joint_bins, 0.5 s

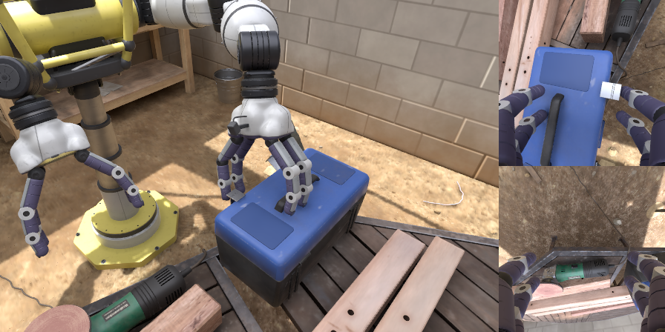R joints 110 44 -109 107 -102 68 163, 815 -291 167, 47 2 -88, 10 99 8, 193, tips 29 -109 235, 29 109 234, -29 109 235, -29 -109 235. L joints 99 6 -97 42 -79 69 -132, 1040 54 186, 33 -23 -92, -93 -25 -27, 156, tips 29 91 234, 29 -91 234, -29 -91 234, -29 91 234. Torso joints 559. Camera 1462 -378 749, -58 53 -62, 67 74 1

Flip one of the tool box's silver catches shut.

128 128 128 128 128 128 128 243 128 128 128 128 128 128 128 128 128 128 128 128 128 128 128 128 128 128 128 164 128 118 128 128 141 128 128 141 128 128 115 128 128
